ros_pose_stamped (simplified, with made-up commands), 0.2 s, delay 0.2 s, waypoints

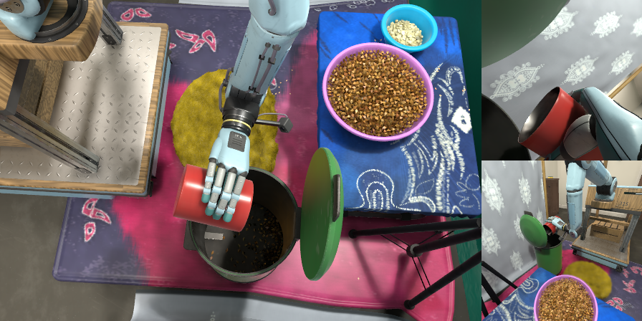R 611 -353 458, -32 -76 -57, 15 -64 76, 96, tips 17 -16 122, 22 111 122, 3 103 126, -13 104 122, -28 106 101. Camera 665 -537 1235, -3 33 -94, 100 6 -1
pose: {position: {x: 0.6114, y: -0.3533, z: 0.4578}, orientation: {x: 0.887, y: -0.002, z: -0.178, w: 0.427}}
gripper: {position: 0.0960}
thumb: {thumb_x: 0.0167, thumb_y: -0.0158, thumb_z: 0.1218}
index: {index_x: 0.0217, index_y: 0.1111, index_z: 0.1220}
middle: {middle_x: 0.0032, middle_y: 0.1026, middle_z: 0.1259}
ring: {ring_x: -0.0130, ring_y: 0.1040, ring_z: 0.1220}
little: {little_x: -0.0282, little_y: 0.1055, little_z: 0.1007}

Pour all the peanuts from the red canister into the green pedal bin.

pose: {position: {x: 0.5936, y: -0.3484, z: 0.4816}, orientation: {x: 0.897, y: -0.081, z: -0.020, w: 0.434}}
gripper: {position: 0.0929}
thumb: {thumb_x: 0.0160, thumb_y: 0.0216, thumb_z: 0.1280}
index: {index_x: 0.0207, index_y: 0.0910, index_z: 0.1283}
middle: {middle_x: 0.0043, middle_y: 0.0896, middle_z: 0.1261}
ring: {ring_x: -0.0125, ring_y: 0.1009, ring_z: 0.1227}
little: {little_x: -0.0281, little_y: 0.1052, little_z: 0.1012}
